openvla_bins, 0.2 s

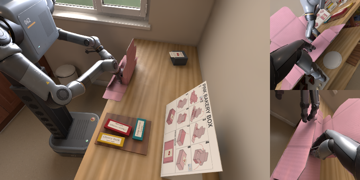R -98 -68 1051, 7 76 65, 49 -59 64, 0, tips 16 35 124, 24 50 122, 6 50 124, -13 51 120. L -204 -179 1113, 18 77 62, -79 -26 56, 96, tips 17 13 122, 29 -105 124, 6 -107 124, -18 -109 120. Base. Camera 1605, 3 -67 -74

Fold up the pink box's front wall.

128 128 128 128 128 128 0 128 128 128 128 128 128 128 128 128 128 128 128 128 128 128 128 128 128 255 128 128 128 128 128 128 128 128 128 128 129 129 128 128 128
